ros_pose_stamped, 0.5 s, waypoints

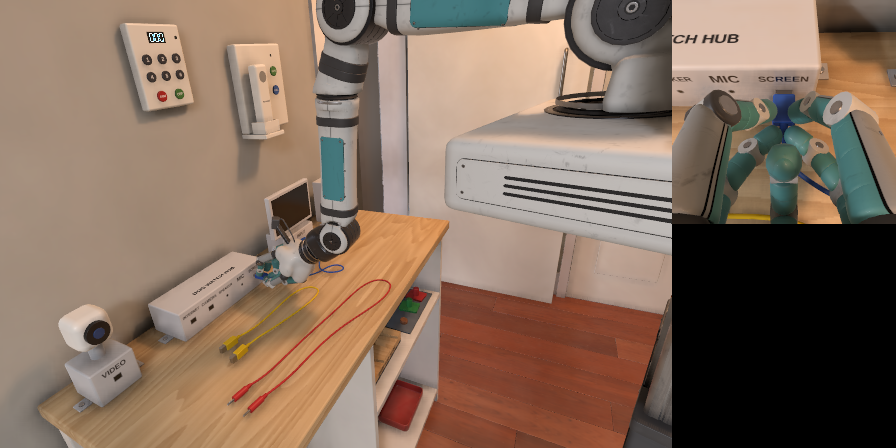R 674 137 40, 78 25 -57, -28 -67 -69, 19, tips 0 -23 147, 20 -8 146, 4 7 144, 13 -17 94, -9 -3 145. Base. Camera -38 570 512, 67 -63 -39, -71 -70 -9
pose: {position: {x: 0.6738, y: 0.1372, z: 0.0404}, orientation: {x: -0.835, y: 0.293, z: -0.371, w: 0.281}}
gripper: {position: 0.0191}
thumb: {thumb_x: 0.0000, thumb_y: -0.0231, thumb_z: 0.1471}
index: {index_x: 0.0198, index_y: -0.0078, index_z: 0.1459}
middle: {middle_x: 0.0045, middle_y: 0.0069, middle_z: 0.1443}
ring: {ring_x: 0.0125, ring_y: -0.0172, ring_z: 0.0935}
little: {little_x: -0.0087, little_y: -0.0027, little_z: 0.1448}
base: {forward: 0.0000, left: 0.0000, turn_left: 0.000}

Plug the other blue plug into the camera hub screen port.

pose: {position: {x: 0.6886, y: 0.1416, z: 0.0460}, orientation: {x: -0.833, y: 0.292, z: -0.376, w: 0.281}}
gripper: {position: 0.0181}
thumb: {thumb_x: 0.0000, thumb_y: -0.0212, thumb_z: 0.1473}
index: {index_x: 0.0189, index_y: -0.0060, index_z: 0.1470}
middle: {middle_x: -0.0057, middle_y: -0.0071, middle_z: 0.1325}
ring: {ring_x: 0.0126, ring_y: -0.0173, ring_z: 0.0933}
little: {little_x: 0.0071, little_y: 0.0029, little_z: 0.1346}
base: {forward: -0.0002, left: 0.0006, turn_left: 0.000}
